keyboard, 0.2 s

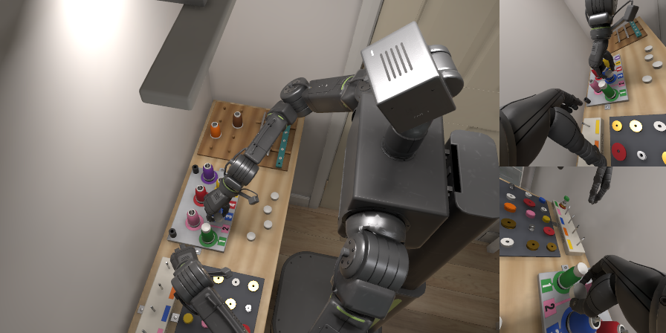R -95 1096 546, 0 100 0, -88 1 -47, 14, tips 13 21 104, 12 57 105, 5 37 56, -8 34 50, -18 34 45. L -144 1005 354, 0 100 0, 39 0 -92, 81, tips 13 10 103, 18 -89 104, 3 -89 105, -11 -90 102, -24 -88 86. Base. Camera 1201, 0 83 56, 100 0 0

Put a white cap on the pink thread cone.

R> a41 r11 w11 x14 thumb 1 3 -1 index 1 -3 -1 middle 0 1 -2 ring -1 1 -1 little 0 0 -1
